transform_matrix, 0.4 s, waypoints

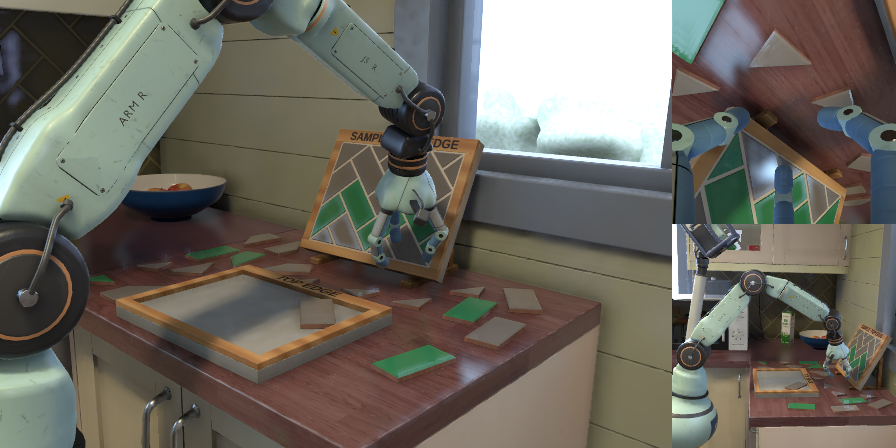R 584 20 86, 24 22 -94, -42 90 10, 66, tips 0 -41 147, 36 20 147, -35 20 147. Base. Camera -225 -611 359, 70 68 -22, 70 -72 1
matrix: -0.875 -0.417 0.245 0.584 -0.368 0.903 0.222 0.020 -0.313 0.104 -0.944 0.086; gripper: 0.066; thumb: 0.000 -0.041 0.147; index: 0.036 0.020 0.147; middle: -0.035 0.020 0.147
base: 0.000 0.000 0.000

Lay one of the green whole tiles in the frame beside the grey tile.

matrix: -0.874 -0.418 0.247 0.582 -0.369 0.903 0.222 0.021 -0.315 0.103 -0.943 0.087; middle: -0.036 0.020 0.147
base: 0.016 -0.005 0.018
